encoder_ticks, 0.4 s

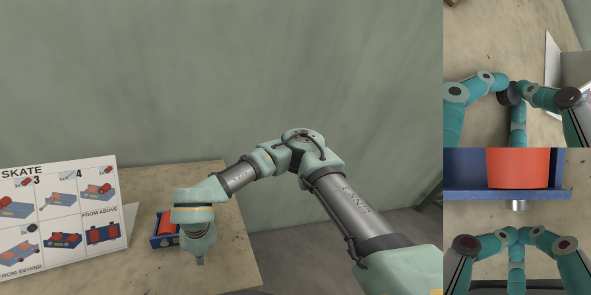R joints 100 8 -99 125 -126 100 24, 357 24 47, 17 0 -98, -47 -88 -9, 0, tips 0 -7 146, 6 5 147, -7 4 147. L joints 159 117 -126 44 -94 96 -113, 318 764 21, 88 -22 -42, 41 -10 91, 14, tips 0 6 145, 17 -8 146, -19 -9 146. Torso joints 311. Base. Camera 114 -7 514, 87 -11 -48, -12 -99 0
3182,2142,926,3465,613,3182,2327,0,0,-7,146,6,5,147,-7,4,147,3861,3376,618,2545,981,3135,767,14,0,6,145,17,-8,146,-19,-9,146,311,0,0,2048

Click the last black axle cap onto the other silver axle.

3182,2143,927,3466,613,3182,2327,0,0,-3,145,2,2,144,-2,1,144,3782,3381,699,2661,969,3125,873,0,0,-3,140,0,0,137,-2,-1,137,311,0,0,2048
